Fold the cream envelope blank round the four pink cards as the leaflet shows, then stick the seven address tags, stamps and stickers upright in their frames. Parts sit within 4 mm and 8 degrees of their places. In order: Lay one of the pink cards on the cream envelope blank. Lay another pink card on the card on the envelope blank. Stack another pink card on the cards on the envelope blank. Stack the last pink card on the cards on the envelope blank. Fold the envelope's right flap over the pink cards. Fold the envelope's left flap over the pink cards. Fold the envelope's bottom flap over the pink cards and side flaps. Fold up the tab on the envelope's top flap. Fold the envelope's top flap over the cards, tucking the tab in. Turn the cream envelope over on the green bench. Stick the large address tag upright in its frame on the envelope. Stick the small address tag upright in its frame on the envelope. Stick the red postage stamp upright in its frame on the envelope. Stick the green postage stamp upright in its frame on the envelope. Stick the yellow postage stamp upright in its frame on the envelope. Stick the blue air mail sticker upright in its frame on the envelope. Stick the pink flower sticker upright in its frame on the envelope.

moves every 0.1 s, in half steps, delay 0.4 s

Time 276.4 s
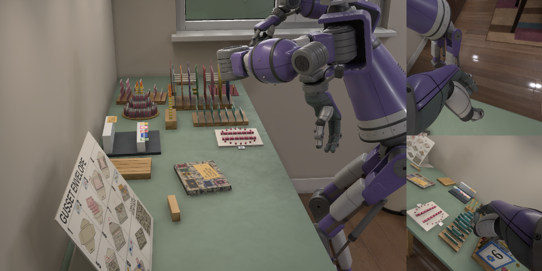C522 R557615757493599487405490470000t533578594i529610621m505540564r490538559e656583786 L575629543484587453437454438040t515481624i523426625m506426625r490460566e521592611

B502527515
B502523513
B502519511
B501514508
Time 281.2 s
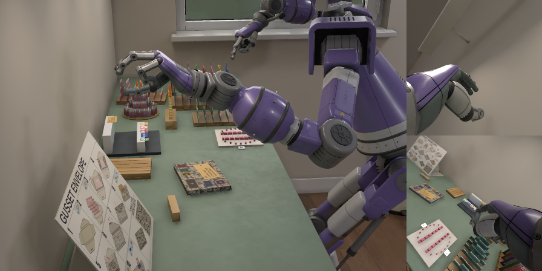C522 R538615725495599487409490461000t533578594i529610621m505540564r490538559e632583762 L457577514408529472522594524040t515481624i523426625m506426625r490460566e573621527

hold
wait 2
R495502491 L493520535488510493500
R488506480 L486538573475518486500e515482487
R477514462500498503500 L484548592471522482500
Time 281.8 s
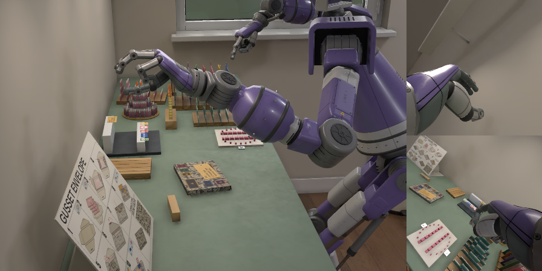C522 R538615725495599487409490461000t533578594i529610621m505540564r490538559e632583762 L457577513408529472522595524040t515481624i523426625m506426625r490460566e573620527

R466520443499498504500 L485546590471522482500
R457524426499498504500 L487548589472524481500
R450526415501498506500 L485546590472524481500
R448528411499498507500 L484544589474522482500
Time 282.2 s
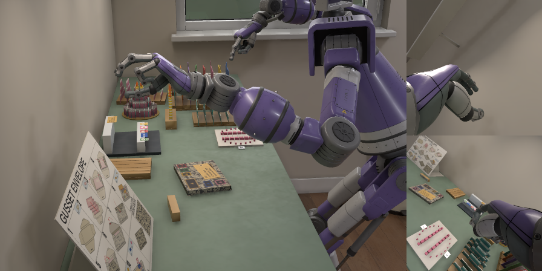C522 R536616722494599487409490461000t533578594i529610621m505540564r490538559e630582763 L455582523408532476530595511040t515481624i523426625m506426625r490460566e575619526

R446528410499498507500 L484544589474522482500
R446530410499498507500e393492490 L484546592471524482500
R445530411499498507500e391494481 L485546590471524482500
R445528409499498507500e388500474 L485546590472524481500
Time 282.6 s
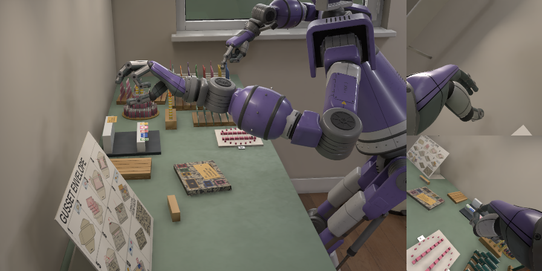C522 R527621706491599487410487459000t533578594i529610621m505540564r490538559e617580765 L452592543410540484542590486040t515481624i523426625m506426625r490460566e575613523

R448530411498498506500e393512465 L485544587472524481500
R454532413498498506500e399522457 L487546589472524481500
R459532410498498509500e406528452 L487542591471524482500
R472540409499500507500 L494548589472526481500
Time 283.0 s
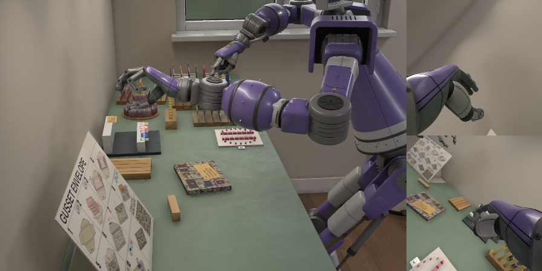C522 R515627687487598486411483457000t533578594i529610621m505540564r490538559e594578763 L449602562413549489549578461040t515481624i523426625m506426625r490460566e569603521

R483542411499500507500 L504546582472528478500
R497548409499498507500 L521548577471532475500
R507550409499498507500 L533548569471536472500
R517554410499498507500e448560437 L546550561469540471500
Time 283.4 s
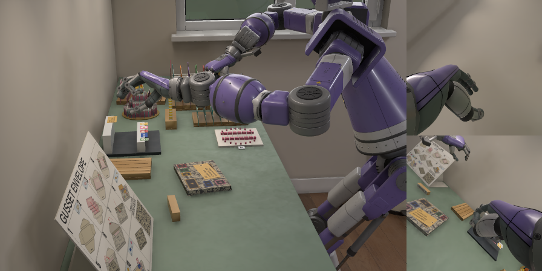C522 R506634668484597485413478456000t533578594i529610621m505540564r490538559e573582754 L446612581419558491550561438040t515481624i523426625m506426625r490460566e558599524

R520554412499498507500e456560433 L557550554469540468500
R523554412499496507500e464564429 L565550553469542465500
R523556409499498507500e469568423 L571550555470544464500
R522556410499498507500e476566420 L571552553470544464500
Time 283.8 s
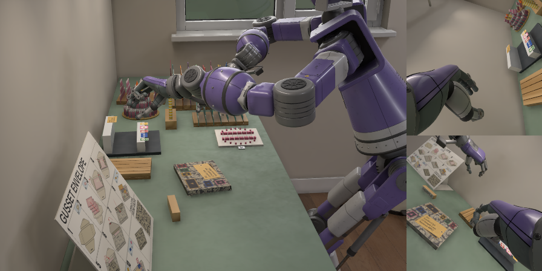C522 R506644649480597484414475455000t533578594i529610621m505540564r490538559e558593742 L451623596429571495542536417040t515481624i523426625m506426625r490460566e550595527

R523556409499498507500e483564418 L569552554469544465500
R523554412499498507500e490558419 L569552554469544465500
R522550420498498506500e496552424 L569552554469544465500
R516538441499498504500 L568550553470542467500
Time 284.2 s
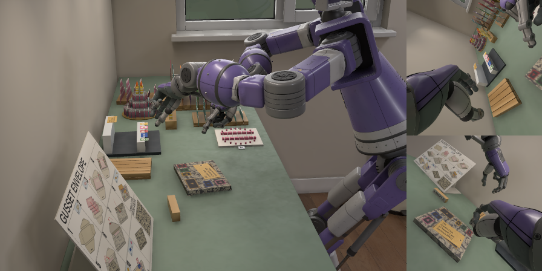C522 R511656630475596484416471454000t533578594i529610621m505540564r490538559e550606727 L465634607447585497519508402040t515481624i523426625m506426625r490460566e545591531

R511524463500498503500 L561546548472538468500
R504510482 L546536538478528476500
L527524524487518485500
R500500500 L514522511493508492500
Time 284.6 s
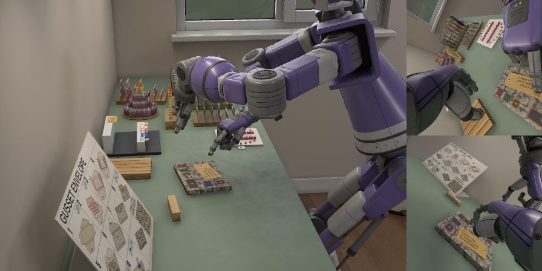C522 R515665614472594483418467453000t533578594i529610621m505540564r490538559e548618709 L479644617465593491490487401040t515481624i523426625m506426625r490460566e535593540

L505524504
L500536500
L498548499
L498552499
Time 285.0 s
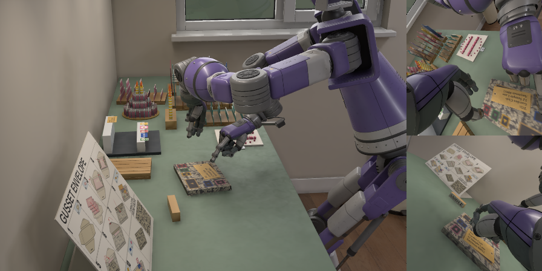C522 R516668609470594483419466452000t533578594i529610621m505540564r490538559e548622704 L490652625479596482465475410040t515481624i523426625m506426625r490460566e527595551

L500548500
L500536500
L500522500
L498508499
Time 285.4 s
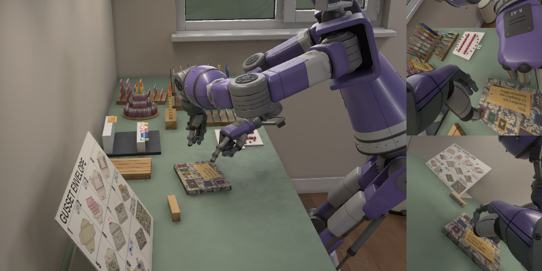C522 R516668609471594483419466452000t533578594i529610621m505540564r490538559e548622705 L490660625480596481465475410040t515481624i523426625m506426625r490460566e527598552

L500504500
hold
hold
hold
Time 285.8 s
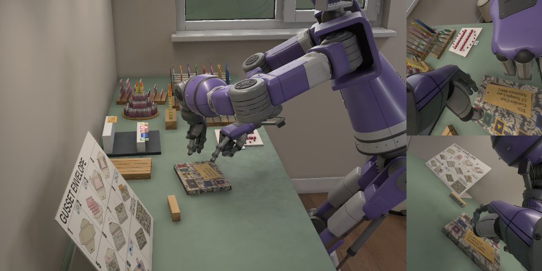C522 R516668609471594483419466452000t533578594i529610621m505540564r490538559e548622705 L490667625480596481465475410040t515481624i523426625m506426625r490460566e527602553

hold
R502500501
L500502500
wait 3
R500504500
R500510500
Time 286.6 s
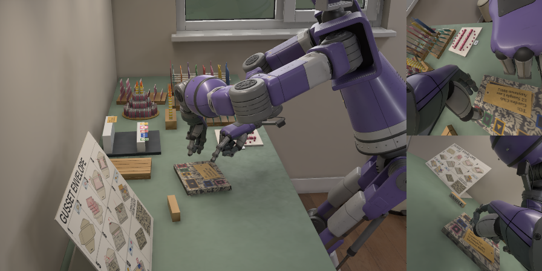C522 R516668609471594483419466452000t533578594i529610621m505540564r490538559e548622705 L490667625480596481465475410040t515481624i523426625m506426625r490460566e527602553

R500520500
R500530500 L500502500
R500540500e510516497 L500508500
R500544500e509516495 L500516500
R501542498e511518496 L500524500
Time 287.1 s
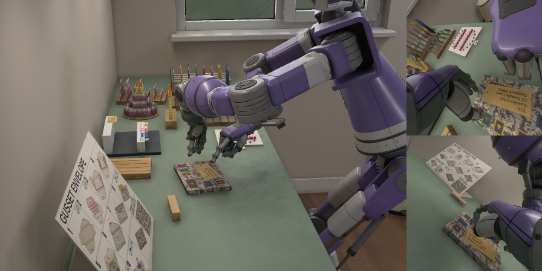C522 R516669609471594483419466452000t533578594i529610621m505540564r490538559e548622705 L490667625480596481465475410040t515481624i523426625m506426625r490460566e527602553

R501540498e512518494 L497526500
R501530498 L499522502
R500522500 L500518500
R500516500 L500512500
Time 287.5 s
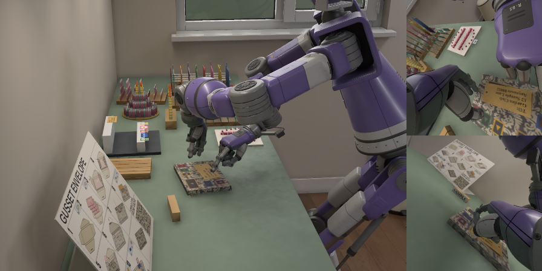C522 R516678609471594483419466452000t533578594i529610621m505540564r490538559e550625704 L490670625480596481465475410040t515481624i523426625m506426625r490460566e528603553

R500510500 L500508500
R500506500 L500506500
R500506500
hold
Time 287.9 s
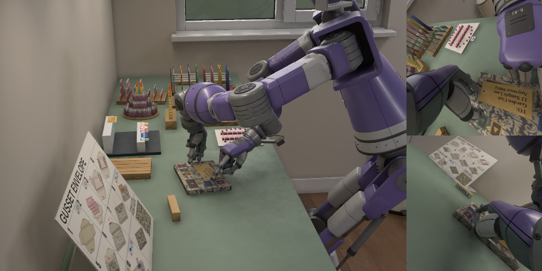C522 R516684609471594483419466452000t533578594i529610621m505540564r490538559e552629703 L490674625480596481465475410040t515481624i523426625m506426625r490460566e528605554

Ri500498501
hold
hold
R500508500i500497501 L498502499
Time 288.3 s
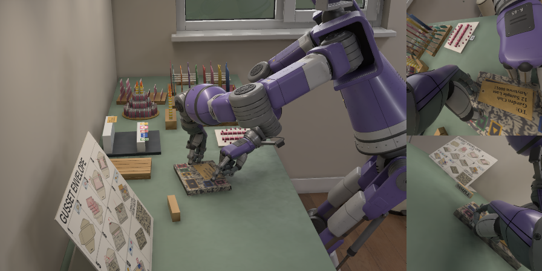C522 R516685609470594482419465452000t533578594i529611621m505540564r490538559e553630703 L490675625480596481465475410040t515481624i523426625m506426625r490460566e528606554

R500510500 L498504499
R500510500 L500504500
R499510502i501496502
R499510502 L500502500
Ri500495503
Ri500494503
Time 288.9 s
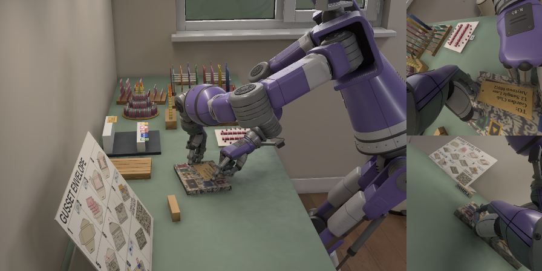C522 R516685609470594482419465453000t533578594i529612620m505540564r490538559e553630703 L490675625480596481465475410040t515481624i523426625m506426625r490460566e528606554

Li501499500
R498510499i500495502
hold
L498502499
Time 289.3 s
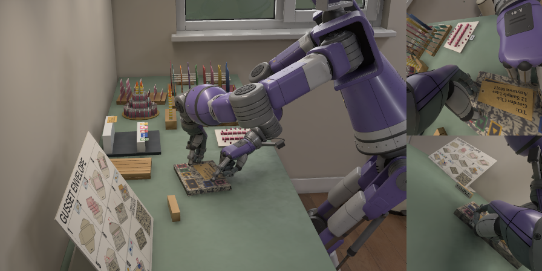C522 R516685609469593481420464453000t533578594i529613621m505540564r490538559e554630703 L490676625480596481465475410040t515481624i523427625m506426625r490460566e528606554

Li500498501
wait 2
Ri501494502 L497504498
L498504496
L499504494
Ri501492502 Li500498500
Ri500492502 L499506494500500500500
Ri500491502 L501506493
R500510500504498495500i500491503
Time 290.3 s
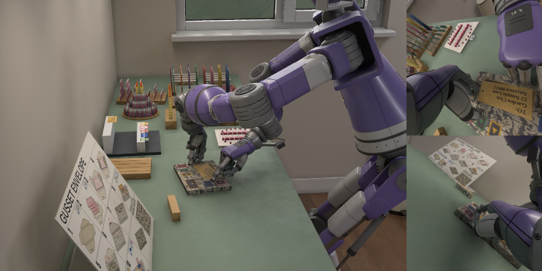C522 R516685609469593481420463453000t533578594i529612621m505540564r490538559e554631703 L490676625480596482465476410040t515481624i524426626m506426625r490460566e528606554

L502504494
Ri500491503 Li501500500
Ri500490503 Li501501500
hold
